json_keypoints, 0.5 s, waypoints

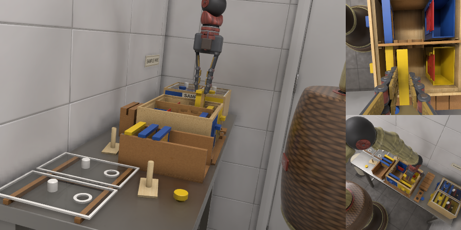R 443 -343 181, 1 7 -100, 99 -11 0, 19. Base. Camera 384 802 349, 13 -96 -24, -98 -15 11
{"arm": {"points": [442.1, -351.5, 300.2, 423.5, -340.9, 180.5, 462.7, -345.3, 180.5]}, "base": [0.0, 0.0, 0.000]}

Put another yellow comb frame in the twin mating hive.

{"arm": {"points": [445.8, -335.6, 255.6, 430.5, -333.2, 135.6, 461.8, -336.6, 135.6]}, "base": [0.0, -0.1, 0.000]}
